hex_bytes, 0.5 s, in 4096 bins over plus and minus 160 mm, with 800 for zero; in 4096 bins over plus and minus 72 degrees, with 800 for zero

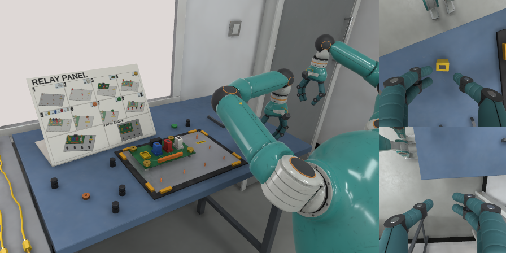R 540 447 1192, -1 100 0, -57 0 82, 34, tips 0 -26 146, 12 25 146, -12 25 147. L 362 553 1049, 0 100 1, -97 0 -22, 36, tips 0 27 145, 12 -26 146, -12 -26 146. Base. Camera 623, 4 46 89, 100 -8 0

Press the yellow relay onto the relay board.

800800800800800800BC58008008008008008008008008008478008C27FD8167EDB62800800800800800800800800800800800800
